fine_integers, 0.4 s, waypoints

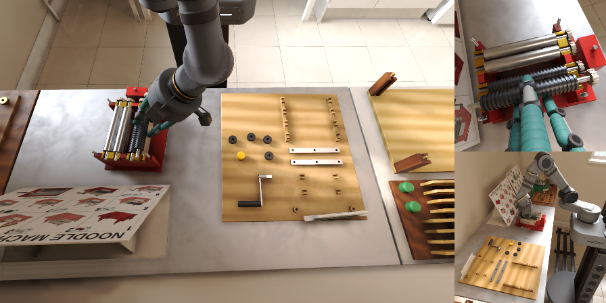R 472 -114 117, -4 -61 -79, -89 -34 31, 37. Base. Camera 764 80 632, -37 3 -93, 3 100 2
47248,-11442,11702,21484,-13352,4021,3710,0,0,0

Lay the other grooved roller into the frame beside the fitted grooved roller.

47165,-11398,9543,21490,-13341,4031,2876,0,-12,1
